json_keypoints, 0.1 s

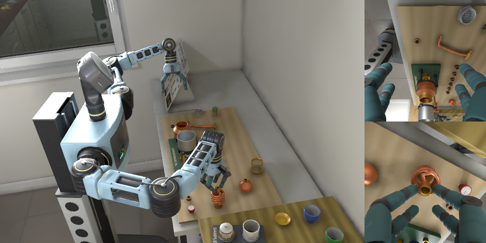R 470 -37 110, 0 0 -100, -76 -65 0, 20, tips 19 -18 131, 19 19 131, -19 19 131, -19 -18 131. L 253 530 221, 8 -33 -94, 97 23 0, 100, tips 18 59 131, 19 -58 131, -19 -58 131, -19 58 131. Base. Camera 521 -1026 1110, -13 81 -57, 99 10 -8
{"right": {"points": [470.1, -36.9, 229.7, 484.8, -23.6, 109.7, 454.2, -49.9, 109.7], "thumb": [18.6, -17.9, 131.3], "index": [18.6, 18.6, 131.2], "middle": [-18.6, 18.8, 131.0], "ring": [-18.6, -18.3, 131.0]}, "left": {"points": [243.9, 570.3, 333.5, 311.5, 544.1, 220.7, 194.9, 516.3, 221.0], "thumb": [18.3, 58.5, 131.0], "index": [18.6, -57.5, 130.9], "middle": [-18.6, -58.1, 131.0], "ring": [-18.6, 57.8, 130.9]}, "base": [0.0, 0.0, 0.000]}

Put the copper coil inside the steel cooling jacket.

{"right": {"points": [469.9, -36.8, 230.0, 480.9, -26.6, 110.0, 457.8, -46.5, 110.0], "thumb": [18.6, -12.0, 131.3], "index": [18.6, 13.6, 131.2], "middle": [-18.6, 13.9, 131.0], "ring": [-18.6, -13.4, 131.0]}, "left": {"points": [243.9, 570.3, 333.5, 311.6, 544.1, 220.6, 194.8, 516.3, 221.0], "thumb": [18.3, 58.5, 131.1], "index": [18.6, -57.9, 130.8], "middle": [-18.6, -59.0, 130.8], "ring": [-18.6, 58.2, 130.7]}}
